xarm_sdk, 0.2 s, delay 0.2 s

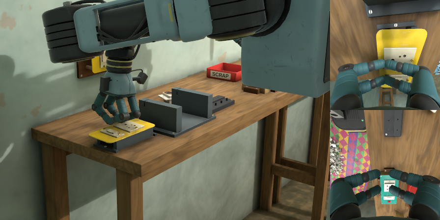R 397 -430 143, 0 0 -100, 100 0 0, 14, tips 19 -15 109, 19 15 109, -19 15 109, -19 -15 110. L 473 87 32, 2 11 -99, -100 9 -1, 0, tips 19 6 108, 19 -6 109, -19 -5 108, -19 5 108. Base. Camera -311 898 434, 59 -75 -31, -79 -62 0
right.set_servo_cartesian([397.2, -430.2, 143.0, 180.0, 0.2, 90.1])
right.set_gripper_position(105)
right.move_thumb(18.6, -15.0, 109.3)
right.move_index(18.6, 14.9, 109.3)
right.move_middle(-18.6, 15.1, 109.2)
right.move_ring(-18.6, -15.4, 109.5)
left.set_servo_cartesian([472.7, 87.4, 31.5, -179.7, 6.4, -95.3])
left.set_gripper_position(0)
left.move_thumb(18.6, 5.8, 107.9)
left.move_index(18.6, -6.3, 109.3)
left.move_middle(-18.6, -4.8, 107.8)
left.move_ring(-18.6, 4.8, 108.1)
base.move(0.0, 0.0, 0.0)

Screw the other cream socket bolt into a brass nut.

right.set_servo_cartesian([397.3, -430.2, 142.9, 180.0, 0.1, 90.1])
right.set_gripper_position(102)
right.move_thumb(18.6, -15.0, 109.2)
right.move_index(18.6, 15.0, 109.2)
right.move_middle(-18.6, 15.6, 109.4)
right.move_ring(-18.6, -15.4, 109.6)
left.set_servo_cartesian([476.1, 87.3, 31.3, -179.7, 6.6, -106.3])
left.move_thumb(18.6, -4.4, 99.7)
left.move_index(18.6, 11.6, 91.4)
left.move_middle(-18.6, 10.2, 93.3)
left.move_ring(-18.6, -10.9, 93.0)
